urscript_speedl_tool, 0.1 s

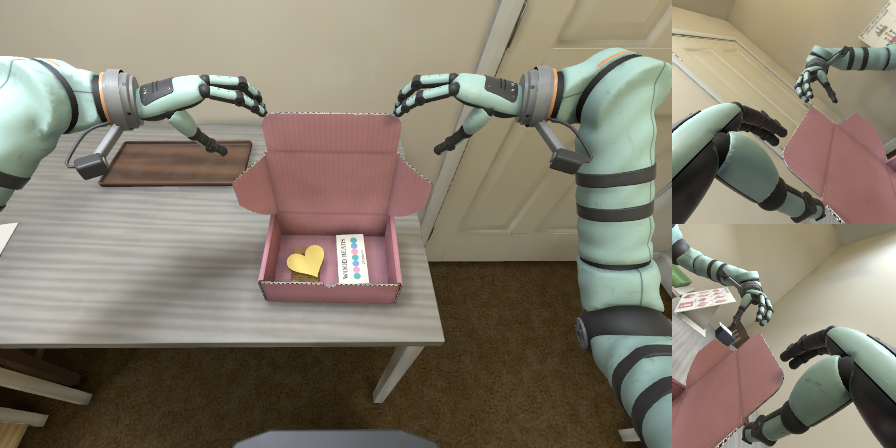R 117 253 359, -61 77 20, -75 -64 18, 70, tips 13 -2 105, 18 80 105, 4 81 105. L -131 253 356, 61 76 22, -74 65 -20, 70, tips 13 2 104, 18 -81 105, 3 -81 106. Base. Head 0 43. Camera 1332, 0 79 61, 100 0 0

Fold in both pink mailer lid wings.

speedl(in_tool([-0.032, 0.019, 0.014, -0.18, 0.17, 0.72]), a=5) # right
rq_move(33) # right
set_thumb([0.000, 0.000, 0.000]) # right
set_index([0.000, 0.000, 0.000]) # right
set_middle([0.000, 0.000, 0.000]) # right
speedl(in_tool([-0.042, -0.023, 0.014, 0.25, 0.25, -0.68]), a=5) # left
rq_move(31) # left
set_thumb([0.000, 0.000, 0.000]) # left
set_index([0.000, 0.000, 0.000]) # left
set_middle([0.000, 0.000, 0.000]) # left
set_base([0.000, 0.000, 0.00])
set_head([0.00, 0.00])
